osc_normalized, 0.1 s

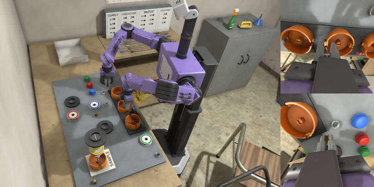R 479 -135 83, 0 0 -100, 100 -6 0, 11. L 387 98 87, 1 0 -100, 9 -100 0, 20. Base. Camera 594 1008 1078, -22 -70 -68, -97 22 9

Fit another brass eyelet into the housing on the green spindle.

[-0.047, 0.065, 0.022, 0.002, 0.004, -0.202, 1.00, 0.083, -0.005, 0.010, 0.007, 0.001, -0.242, 0.41, 0.000, 0.000, 0.000]
